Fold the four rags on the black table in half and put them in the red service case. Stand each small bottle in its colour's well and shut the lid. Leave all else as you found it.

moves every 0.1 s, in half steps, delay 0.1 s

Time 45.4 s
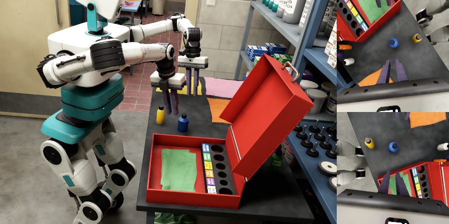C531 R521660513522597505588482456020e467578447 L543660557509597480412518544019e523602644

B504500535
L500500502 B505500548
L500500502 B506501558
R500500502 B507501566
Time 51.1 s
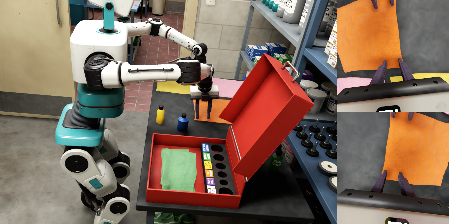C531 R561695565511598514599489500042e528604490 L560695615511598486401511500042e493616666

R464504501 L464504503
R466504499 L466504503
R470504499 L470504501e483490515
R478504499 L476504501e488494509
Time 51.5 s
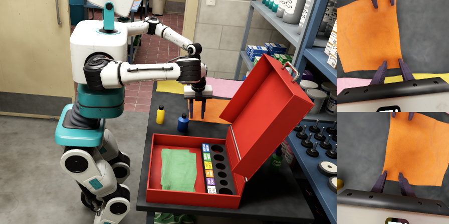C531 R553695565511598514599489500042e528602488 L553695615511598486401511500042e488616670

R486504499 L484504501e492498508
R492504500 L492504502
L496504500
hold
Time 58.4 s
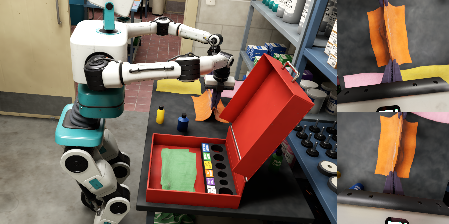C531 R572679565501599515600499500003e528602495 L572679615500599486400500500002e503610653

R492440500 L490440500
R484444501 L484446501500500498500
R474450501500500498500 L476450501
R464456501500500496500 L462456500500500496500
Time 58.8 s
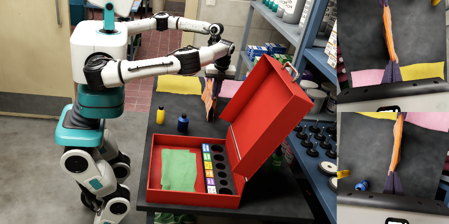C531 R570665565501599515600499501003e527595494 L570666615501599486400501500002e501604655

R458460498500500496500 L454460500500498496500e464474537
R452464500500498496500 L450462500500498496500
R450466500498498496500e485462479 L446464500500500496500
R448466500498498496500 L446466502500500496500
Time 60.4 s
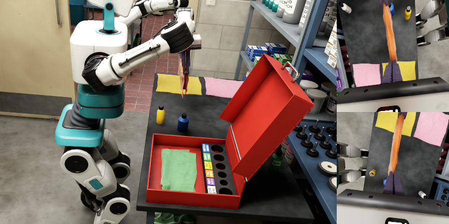C531 R534637565514598515599485503003e515571481 L532638615514598487401514497002e474594677

hold
hold
hold
B500500496
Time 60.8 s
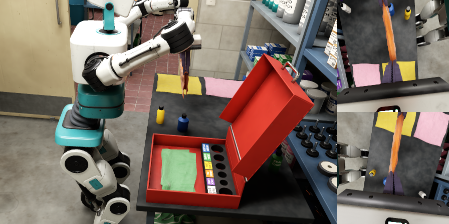C531 R534638565514598514599486503003e515571481 L532638615514598487401514497002e474594676

B499500486
B497500472
L500500498 B495500459
R500498496 B494500447
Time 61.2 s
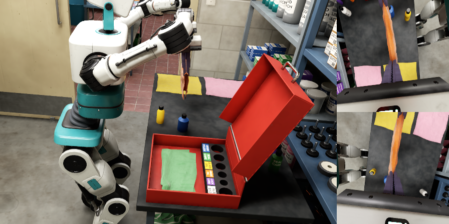C531 R534638561514598514599486499003e512571477 L535638611514598486401514502002e479594675

L500500498 B494500438
R500500498 L502500498 B493501432
B492501429
B492501429
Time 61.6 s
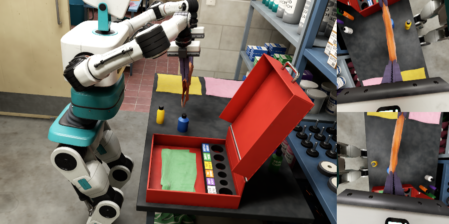C531 R532637541517598511597486481003e494571463 L541638590511598484403514520002e499594663

B493500433
L500500500 B494500441
B495500450
B496500462
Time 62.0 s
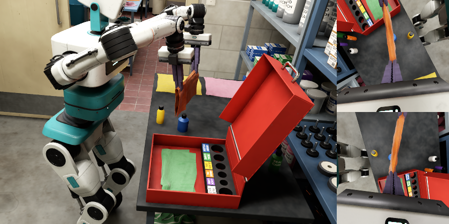C531 R524638521519598508591486461003e472571452 L544638566507598482409514539002e517594647

L500500502 B498500475
B499500489
R502500502 L502500504
hold
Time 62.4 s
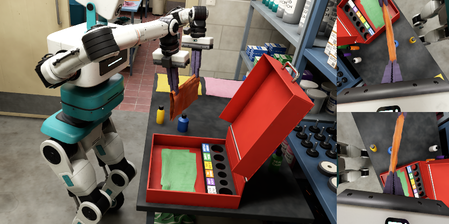C531 R520637513519598506587486454003e462571449 L544638557506598481413514547002e524594640

hold
hold
R500500500
hold
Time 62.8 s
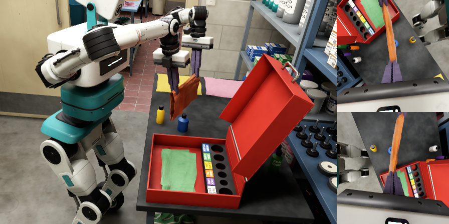C531 R521637513519598506588486454003e463571449 L544638558506598481413514547002e524594640

R500500496 L500500496
R505500484500496498500 L498500488500496498500
R507502470498494496500 L497500476498494496500
R510502456498492496500 L497500464498492496500
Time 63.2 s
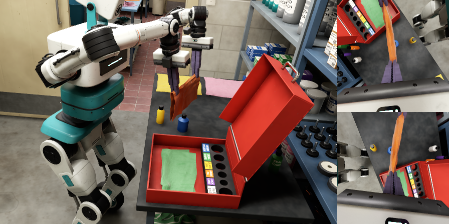C531 R521637512520598506588485455003e462572448 L544638556506598481412514545002e524594639

R514502445498488496500 L496500454498488494500
R519504435498486494500 L494502446498486492500
R521504429498484492500 L494500440498484492500
R521502429498484492500 L494500440498484492500
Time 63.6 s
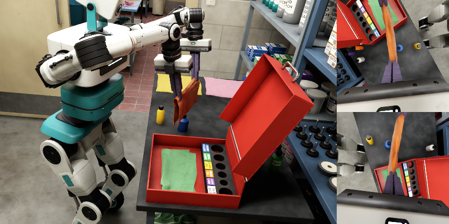C531 R524638500523597507591481463003e458576441 L543638547513597481409519538002e527591632

R521502429496484492500 L494502440496484492500
R521502431496484492500 L494502440496484492500e508478446
R521502431496486492500 L495502438498484492500e506476440
R519502431496486492500 L495502438498484492500e505478438
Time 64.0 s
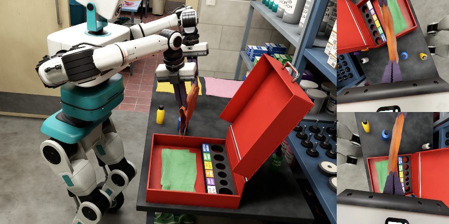C531 R529639485528596509594475475003e452581432 L542638533521596482407525526002e530586619

R521502431498484492500 L493502438496484492500
R521500433498484492500 L493502438496484492500
R521500433496484492500 L495502438498484492500
R521500433496484492500 L495502436498486492500
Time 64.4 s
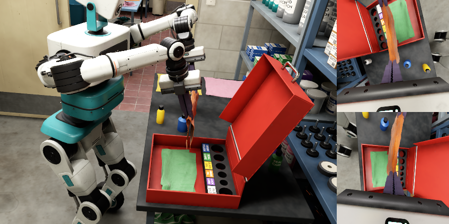C531 R533639469532594511594469487003e446587426 L540639519529594483406531513002e531582604

R523504435496486492500 L499506438496488492500
R525510439496490490500e485516487 L504512440496490490500
R526516443498494488500e485516487 L514518445498492488500
R530522445499498486500 L524524447499496486500
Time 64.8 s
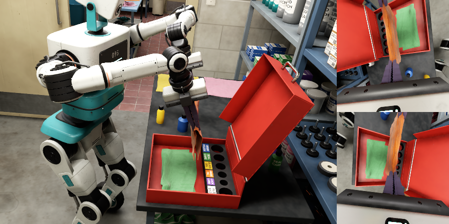C531 R538640455537592513593463498003e443591423 L540640505536592485407537504002e529580589

R530526449499500484500 L528526451499500486500
R526524457499500486500 L528524457499502486500
R521518465498500488500 L523518467498502488500
R515512475500500492500 L517514477498500492500
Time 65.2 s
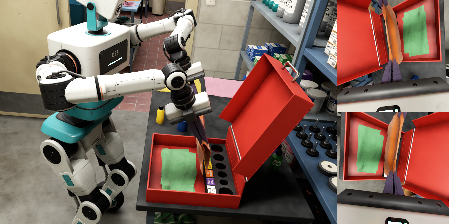C531 R545646444546588513588453499003e440596420 L545646494546588485411546502002e527582578

R511510484500500494500 L511512484500500494500
R504510492 L504512494
R500514498 L500514500
R500520502 L500520502
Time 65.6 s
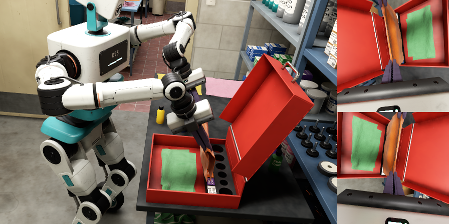C531 R547648440550585513586449499003e439599419 L548648490550586485414550502002e526584574

R500528500 L502528502
R498532500 L500532500
R498534500 L498534500
R496534500 L496534500
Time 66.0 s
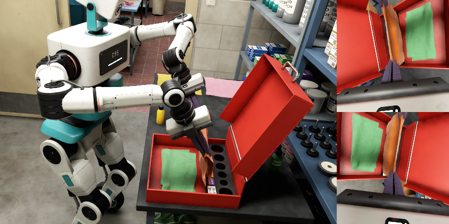C531 R547654440550585513586449499003e439601418 L548654490550586485414550502002e527587573

R492532500 L492534502
R488532500 L488532502
R486532499 L486530499
R484530499 L484530501e498504494
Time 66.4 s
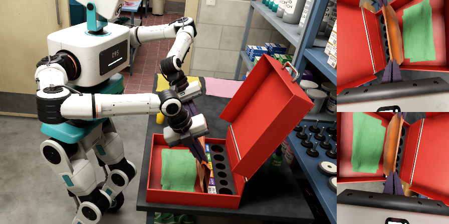C531 R545661440550585513586449499003e437604417 L546662490550585485414550502002e528590572

R480528499e486500495 L480528501
R478526501e484500495 L476524501
R476522501e480508493 L476524501
R474522499 L476524501
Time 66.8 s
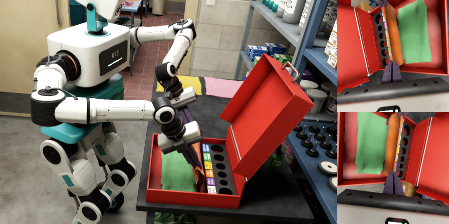C531 R541668440550585513586449499003e434605416 L542668490550585485414551502002e528591570

R474522499 L474524501
R472526501 L474522501
R474524501 L474522501
R474522501 L474524501
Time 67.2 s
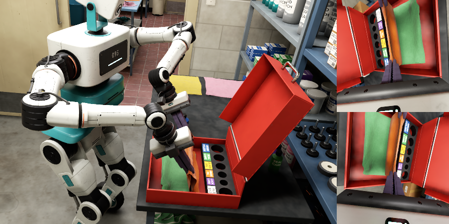C531 R535673440550585513586449499003e428608414 L536673490550585485414551502002e527593568

R474522501 L474524501
R474524501 L474522501
R474524499 L474522501
R474524499 L474524501
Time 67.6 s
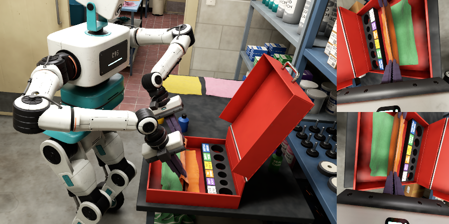C531 R529678441551585513586449499003e423610413 L530678490550585485414551502002e526595565

R474524501 L474524501
R474522501 L474522501
R474522501 L474522501
R474524501 L474524501
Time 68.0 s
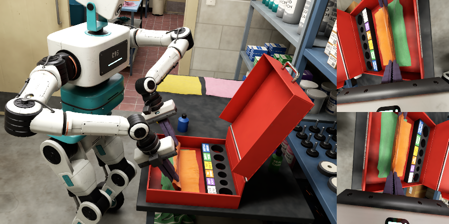C531 R524683441551585513586449499003e418612413 L525683490550586485414550502002e525598562

R476522501 L476522501
R478518499 L478520501
R482516499 L482516501
R488512500 L486512501
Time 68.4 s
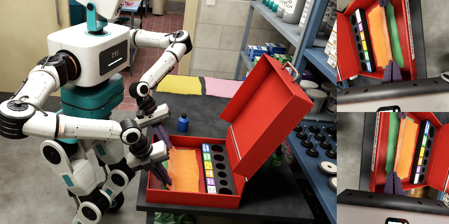C531 R518688441550585513586449499003e414613412 L519688490550585485414551502002e524601558

R492508500 L492508502
R496504500500500502500
L500500500
hold
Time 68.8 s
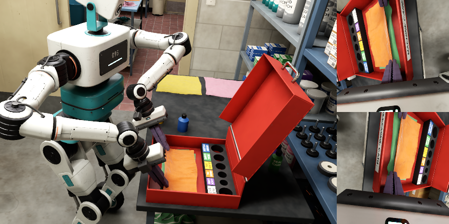C531 R516690441550586513586450499003e412614412 L517690491550585485414550502002e523602557

hold
hold
R500498500500500498517 L500500500500500500517
hold
R500500500500500500500
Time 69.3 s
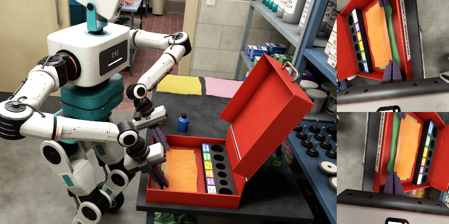C531 R516690441550586513586450499003e412614412 L517690491549586485414550502002e523602557

hold
hold
hold
hold
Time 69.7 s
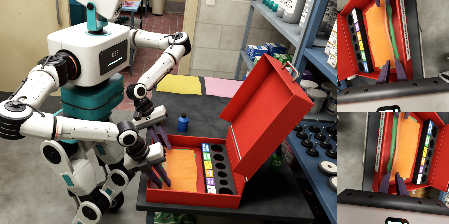C531 R516690441550586513586450499020e412614412 L517690491549586485414550502019e523602557

hold
R494490500 L494488500
R488476502 L488476502
R484460503500500502500 L482460505500500502500
R482448507500500504500 L482448509500498504500
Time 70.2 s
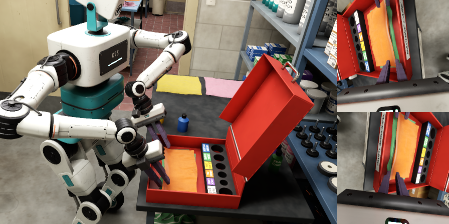C531 R514686441550586513586450499020e410613412 L515687491549586485414550502019e523600557

R487434515500500508500 L489434516500500508500
R493426526502500512500e516472501 L495426524502500512500
R499430534501502514500e530464501 L503428532501502514500
R500440540501506514500 L510438540501506514500
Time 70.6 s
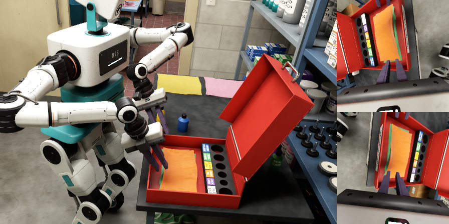C531 R512671445544589513590455498020e410609413 L513671495543589485410544502019e525593564

R504458556501514514500 L526458553502512512500
R505478572503520514500 L539476568503518514500
R507488580503522514500 L547484574503522514500
R509488580503522514500 L547488574503524514500e519508617
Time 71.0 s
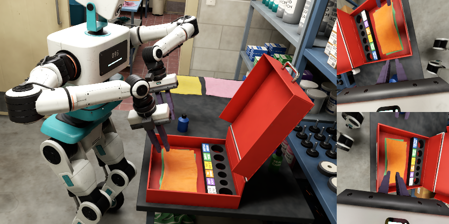C531 R513663459536593510593466487020e421602414 L520663508531593482407534513019e531590583

R507486582503522514500 L545490574505524514500
R507486582503522514500e581462535 L545488572505522514500
R507488574503522514500e572462539 L541490564503520512500
R505490564503518512500 L536492556504518510500
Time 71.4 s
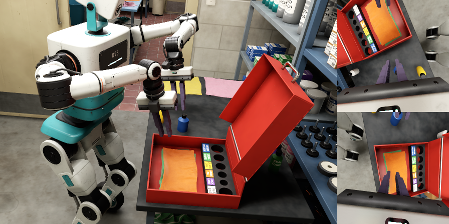C531 R514660477527596507593476470020e439594420 L530660524518596480408523530019e534593609

R504492548504514508500 L526494541504514508500
R503494532502510504500 L517496527502510506500
R501498516 L509498512
R502498506
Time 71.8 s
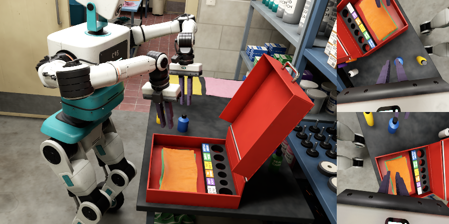C531 R515659486522597505590482461020e450590427 L535659532510597480410518539019e533596621

hold
hold
hold
B500500503
B500500508
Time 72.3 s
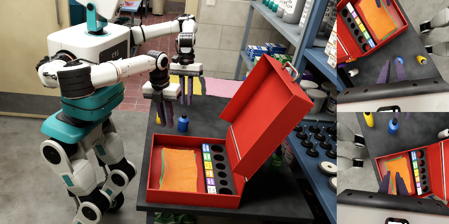C531 R515659487522597506590482461020e450590427 L535659532510597480410518539019e533596621

B500500514
B500500519
B500500525
L500500502 B500500530
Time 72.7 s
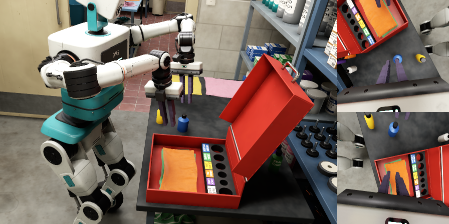C531 R518659490522597507592482465020e455590428 L536659537511597480408518536019e530596625

B500500535
R500500502 B500500540
B500500545
B500500550
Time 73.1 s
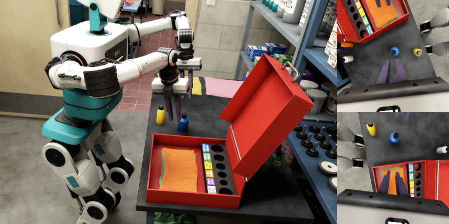C531 R523659501521597509595482475020e468590432 L536659549513597482405518526019e521596636

B500500554
B500500558
R502500500 B500500562
L500500502 B500500565
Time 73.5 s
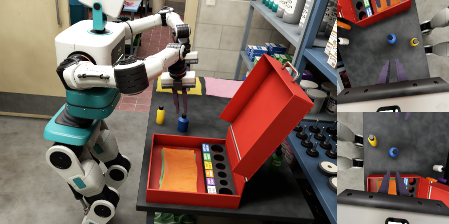C531 R530659518519597512598482491020e487590441 L535659568516597484402518510019e506596651

R500500502 B500500569
B500500572
B500500575
B500500577
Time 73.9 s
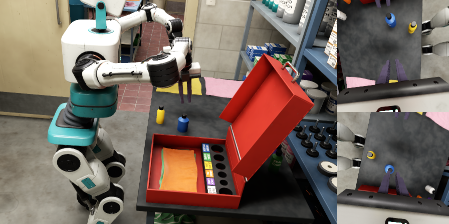C531 R535659541516597516598482512020e509590457 L529659591519597488402518489019e482597666

B500500579
B500500581
B500500582
B500500583
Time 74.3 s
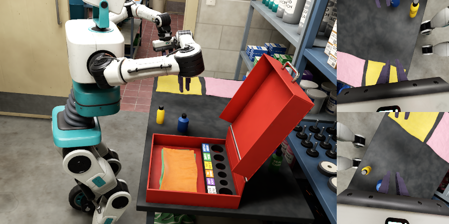C531 R534659569512597519592482536020e529590481 L516659615521597493408518465019e452597677

B500500583
B500500583
B500500583
B500500583
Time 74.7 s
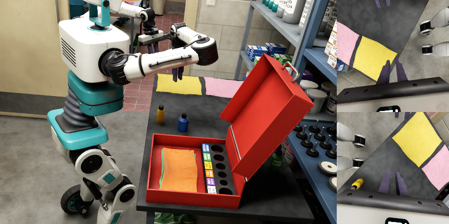C531 R525659596506597522580482558020e544590510 L496659637523597498420518443019e419597680

B500500582
B500500580
B500500579
B500500577
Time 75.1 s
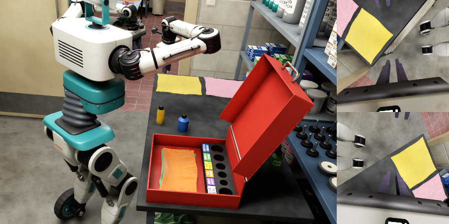C531 R511659620501597522562482576020e550590541 L472659652522597504437518424019e386597674

B500500574
B500500571
B500500568
B500500565
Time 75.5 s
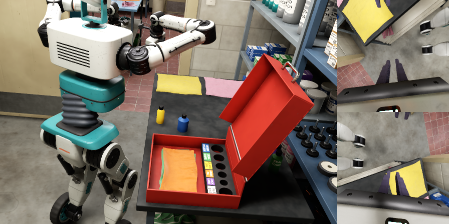C531 R492659638495597522543482589020e549590571 L447659660521597509456518412019e359597662

B500500562
B500500558
B500500553
B500500548
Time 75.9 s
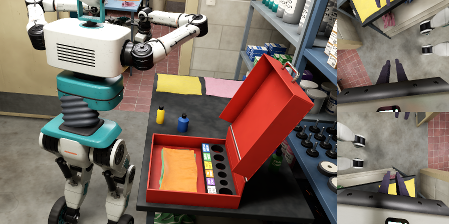C531 R474659650491597521525482595020e542590594 L425659662519597513474518405019e338597647

R502500500 B500500544
B500500539
L502500500 B500500534
B500500529
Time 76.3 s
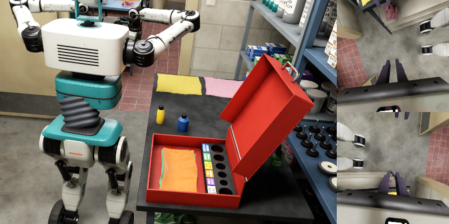C531 R460659656488597519511482598020e535590610 L410659662517597516488518402019e326597634

B500500524
B500500518
R502500498 L502500500 B500500513
B500500507
